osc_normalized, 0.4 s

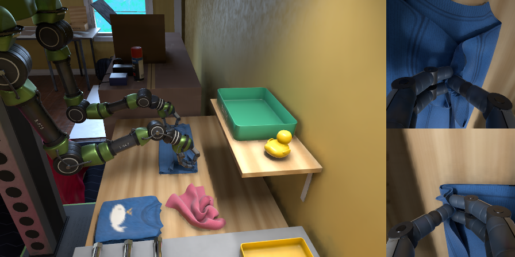R 653 -122 35, 37 0 -93, -93 3 -37, 0, tips 0 -4 140, 12 7 144, -12 7 144. L 595 187 44, 37 0 -93, 92 9 37, 0, tips 0 5 141, 12 -6 144, -12 -6 144. Base. Camera 528 -1041 776, 12 85 -51, 99 -12 2

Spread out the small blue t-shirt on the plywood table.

[-0.003, 0.000, -0.007, -0.001, 0.057, 0.000, 1.00, 0.000, 0.000, 0.000, 0.000, 0.000, 0.000, 0.000, 0.000, 0.000, -0.005, 0.001, -0.009, -0.001, 0.057, 0.014, 1.00, 0.000, 0.000, 0.000, 0.000, 0.000, 0.000, 0.000, 0.000, 0.000, 0.000, 0.000, 0.000]
